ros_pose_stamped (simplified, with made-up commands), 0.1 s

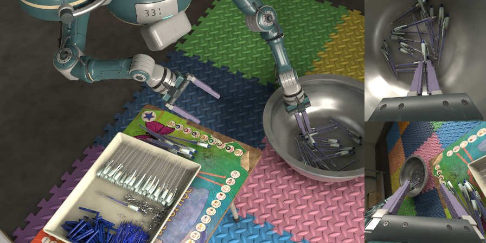R 405 66 446, 18 69 -70, 26 -72 -64, 80. L 272 463 58, 32 26 -91, 8 -97 -25, 9. Camera 1512 -223 1709, -64 13 -76, 25 97 -5
right_pose: {position: {x: 0.4047, y: 0.0660, z: 0.4455}, orientation: {x: -0.917, y: -0.090, z: -0.134, w: 0.364}}
right_gripper: {position: 0.0796}
left_pose: {position: {x: 0.2718, y: 0.4630, z: 0.0584}, orientation: {x: -0.977, y: -0.020, z: -0.165, w: 0.130}}
left_gripper: {position: 0.0091}

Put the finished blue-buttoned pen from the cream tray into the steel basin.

right_pose: {position: {x: 0.4047, y: 0.0657, z: 0.4455}, orientation: {x: -0.917, y: -0.090, z: -0.134, w: 0.364}}
left_pose: {position: {x: 0.2717, y: 0.4631, z: 0.0584}, orientation: {x: -0.977, y: -0.021, z: -0.165, w: 0.130}}
left_gripper: {position: 0.0201}
